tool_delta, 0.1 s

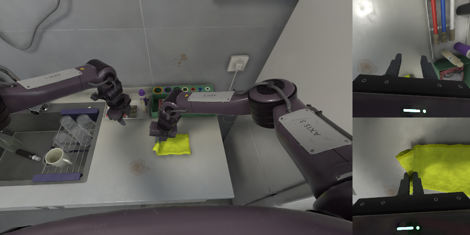R -82 713 354, -29 96 -2, 95 29 6, 6. L -232 642 428, -1 100 9, 29 -8 95, 42. Base. Camera 769, 0 83 56, 100 0 0

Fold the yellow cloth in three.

R500493513502501500501 L500500500 B500500500
